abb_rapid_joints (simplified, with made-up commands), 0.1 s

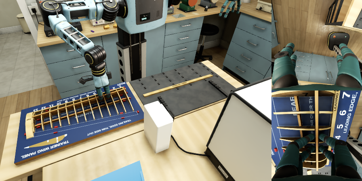R joints 52 102 -72 119 -94 69 31, 332 -442 914, 0 0 -100, -98 19 0, 9, tips 18 -12 131, 19 13 131, -19 13 131, -19 -12 131. L joints 57 115 -46 111 -73 97 -87, 303 505 1111, 0 0 -100, 0 -100 0, 112, tips 19 66 131, 19 -66 131, -19 -66 131, -19 66 131. Torso joints 731. Base. Camera 946 -637 1482, -64 40 -66, 55 83 -3
T_ROB_R: MoveAbsJ [51.6,101.6,-71.9,119.4,-93.7,69.1,30.9], v10, fine, tool0;
T_ROB_R: g_MoveTo 9.1;
T_ROB_R: Set_thumb [18.5,-12.3,131.1];
T_ROB_R: Set_index [18.6,13.0,131.1];
T_ROB_R: Set_middle [-18.6,13.1,131.0];
T_ROB_R: Set_ring [-18.6,-12.3,131.2];
T_ROB_L: MoveAbsJ [56.6,114.8,-46.5,111.5,-72.8,96.6,-87.2], v10, fine, tool0;
T_ROB_L: g_MoveTo 111.7;
T_ROB_L: Set_thumb [18.6,66.1,131.0];
T_ROB_L: Set_index [18.6,-66.1,131.0];
T_ROB_L: Set_middle [-18.6,-66.1,131.0];
T_ROB_L: Set_ring [-18.6,66.1,131.0];
Set_torso [731.2];
Set_base [0.0,0.0,0.0];

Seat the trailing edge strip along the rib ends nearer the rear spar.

T_ROB_R: MoveAbsJ [51.7,101.7,-71.8,119.5,-93.6,69.3,30.9], v10, fine, tool0;
T_ROB_R: g_MoveTo 12.3;
T_ROB_R: Set_thumb [18.5,-14.2,131.1];
T_ROB_R: Set_index [18.6,13.8,131.1];
T_ROB_R: Set_middle [-18.6,13.9,131.0];
T_ROB_R: Set_ring [-18.6,-14.2,131.3];
Set_base [0.0,0.2,0.0];
